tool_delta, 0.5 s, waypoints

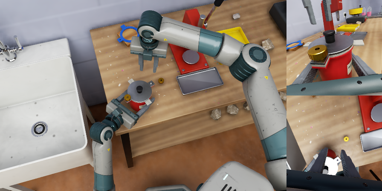R 26 902 568, 0 100 1, 99 0 -16, 42. L 5 1013 504, 61 25 75, 78 0 -63, 89. Base. Camera 1055, 1 90 44, 100 -1 0

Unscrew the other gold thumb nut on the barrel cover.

R386444496499499591500 L500500500499500500490 B500501500
